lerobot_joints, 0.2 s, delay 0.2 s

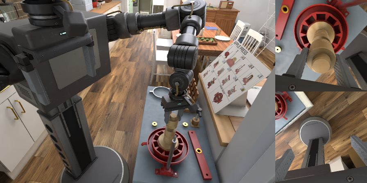R joints 143 31 -89 125 -84 53 -172, 341 -184 1316, 0 0 -100, 0 -100 0, 110. L joints 105 20 -115 109 -67 7 -45, 487 147 998, 0 -1 -100, -68 -73 0, 48. Torso joints 801. Base. Camera 607 -345 1502, -42 68 -60, 85 53 1
{"right_j1.pos": 143.2, "right_j2.pos": 30.7, "right_j3.pos": -89.3, "right_j4.pos": 125.4, "right_j5.pos": -84.0, "right_j6.pos": 53.2, "right_j7.pos": -171.8, "right_grip.pos": 100, "left_j1.pos": 105.1, "left_j2.pos": 19.7, "left_j3.pos": -114.7, "left_j4.pos": 109.3, "left_j5.pos": -66.6, "left_j6.pos": 7.0, "left_j7.pos": -44.8, "left_grip.pos": 44, "t1.pos": 801.1, "forward.pos": 0.0, "left.pos": 0.0, "turn_left.pos": 0.0}

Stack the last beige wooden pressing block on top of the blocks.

{"right_j1.pos": 143.2, "right_j2.pos": 30.6, "right_j3.pos": -89.3, "right_j4.pos": 125.4, "right_j5.pos": -84.0, "right_j6.pos": 53.2, "right_j7.pos": -171.8, "right_grip.pos": 100, "left_j1.pos": 103.9, "left_j2.pos": 19.6, "left_j3.pos": -115.1, "left_j4.pos": 108.9, "left_j5.pos": -66.2, "left_j6.pos": 5.8, "left_j7.pos": -45.1, "left_grip.pos": 35, "t1.pos": 801.1, "forward.pos": 0.0, "left.pos": 0.0, "turn_left.pos": 0.0}
